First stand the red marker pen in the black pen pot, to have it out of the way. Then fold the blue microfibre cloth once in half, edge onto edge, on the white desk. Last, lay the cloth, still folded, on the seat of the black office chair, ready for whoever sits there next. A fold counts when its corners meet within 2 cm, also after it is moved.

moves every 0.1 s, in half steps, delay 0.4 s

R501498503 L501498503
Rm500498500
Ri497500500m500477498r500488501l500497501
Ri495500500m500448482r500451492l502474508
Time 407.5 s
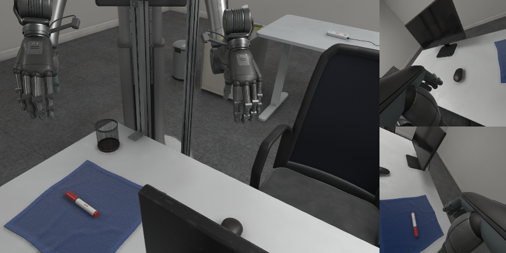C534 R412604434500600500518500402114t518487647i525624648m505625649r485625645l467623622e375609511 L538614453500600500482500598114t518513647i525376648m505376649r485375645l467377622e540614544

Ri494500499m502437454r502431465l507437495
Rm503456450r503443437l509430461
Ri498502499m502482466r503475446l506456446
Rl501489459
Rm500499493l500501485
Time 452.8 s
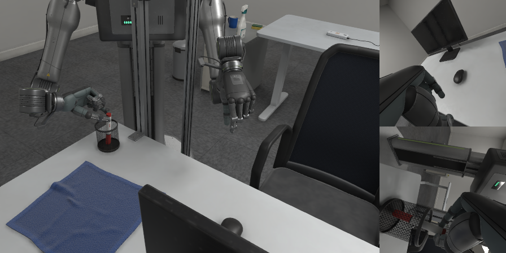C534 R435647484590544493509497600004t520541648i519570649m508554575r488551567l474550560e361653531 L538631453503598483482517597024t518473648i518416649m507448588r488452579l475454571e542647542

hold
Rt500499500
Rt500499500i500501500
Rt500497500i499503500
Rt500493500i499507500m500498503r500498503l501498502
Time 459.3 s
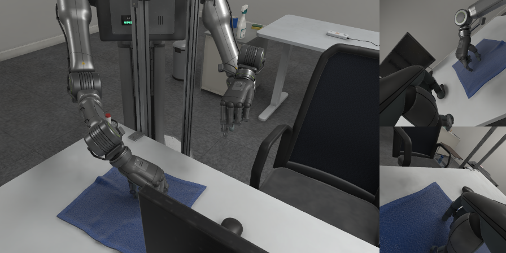C534 R479676419501600500599499487039t518516648i518595649m507552588r488548579l475547571e416624494 L538637455500597474547522585024t518473648i518416649m507448588r488452579l475454571e562646552

R566500522 L497510505497542494500
R548502516 L498508503496534495500
R528500512i499501500 L498504503
hold
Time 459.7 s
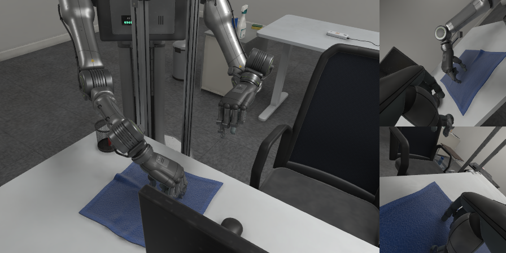C534 R492676422501600500599499487038t518517648i518594650m507552588r488548579l475547571e425622495 L538639456498596472566522572024t518473648i518416649m507448588r488452579l475454571e567643553

L496498502500504500500
Rt501501500
hold
Rt501502500i500499499
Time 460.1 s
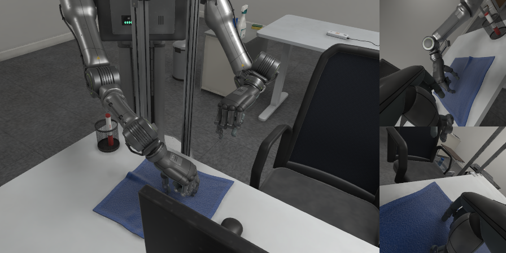C534 R502676425501600500599499487038t518517648i518594650m507552588r488548579l475547571e431619496 L538641456495595471580521556024t518473648i518416649m507448588r488452579l475454571e570641552

R496480502t500505500i500495500 L491506499499508497500
R493454500i500495500 L480514498496518495500
R475438476496508500500i500495500 L463526497492534493500
R450436443492518502500t500504500i500494500 L449534496487546490500
R426454411489528503500 L440542493485556489500
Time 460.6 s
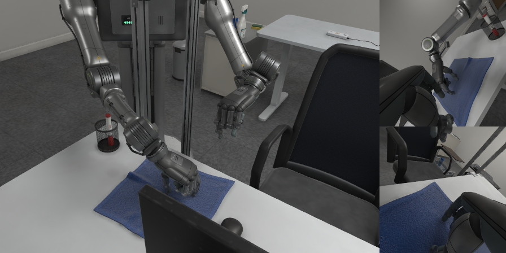C534 R502676425501600500599499487038t518517648i518594649m507552588r488548579l475547571e432619496 L538641456495595471581521555024t518473648i518416649m507448588r488452579l475454571e570641552

R411474391486534504500t500504500 L436546491485560487500
R406490383484536504500t500502500i500497500 L434548490485562487500
R408494384484536504500t500499500i500499500m500500501 L435550492485562487500
R420496403484532504500t500501500 L435550492485564487500
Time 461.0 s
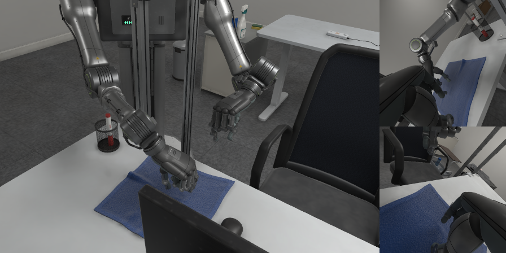C534 R500670423501600499599499485031t518522648i518589649m507552588r488548579l475547571e430619495 L534644456494595469587520544024t518473648i518416649m507448588r488452579l475454571e566643550

R436496424486524504500 L435548492485564487500
R460496454492516502500 L438546492485562487500
L440544493485558489500
L448536493487550490500
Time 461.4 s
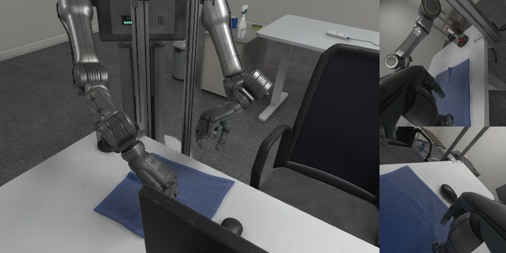C534 R485666402497600491593499464025t518525648i518584649m507552588r488548579l475547571e422614488 L523653453489592463599515507024t518473648i518416649m507448588r488452579l475454571e556644544

L461528496491538492500
R498498503 L476516498494524494500
R498498503 L486508501
hold
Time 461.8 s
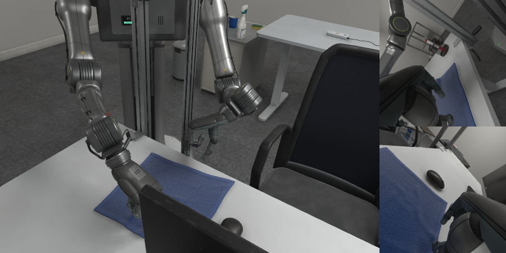C534 R476665392495599486589499454024t518526648i518585649m507551588r488548579l475547571e419610485 L512661452482590460595507471024t518473648i518416649m507448588r488452579l475454571e545643538

hold
hold
hold
hold
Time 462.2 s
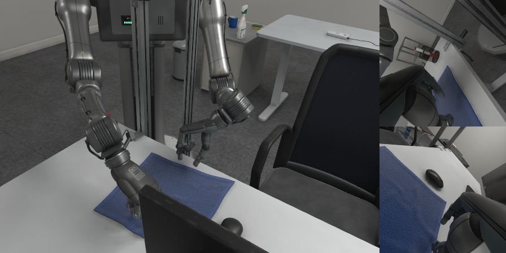C534 R476665391494599486589498454024t518526648i518585649m507551588r488548579l475547571e419610485 L507665451478589460589502455024t518473648i518416649m507448588r488452579l475454571e540642534

R497496505
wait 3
R501514503 L503516502
R503532502 L506532501
R506546501 L507546500
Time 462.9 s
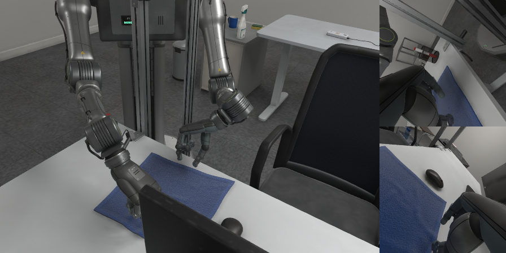C534 R476665391494599486589499454024t518526648i518585649m507551588r488548579l475547571e419610485 L507666451478589460589502454024t518473648i518416649m507448588r488452579l475454571e540642534

R506548501 L507548500
R502542504 L503544502
R500534504 L501538503
R499520506 L499522502
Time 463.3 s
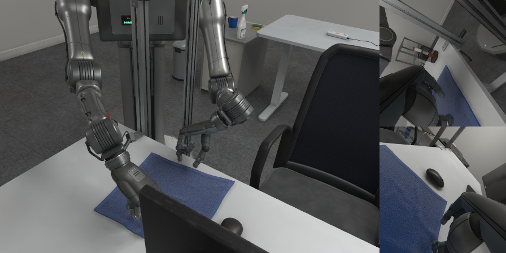C534 R476668391494599486589499454024t518526648i518585649m507551588r488548579l475547571e420610485 L507668451478589460589502454024t518473648i518416649m507448588r488452579l475454571e540643535

L499510502
Lt501500500
hold
Lt502500500
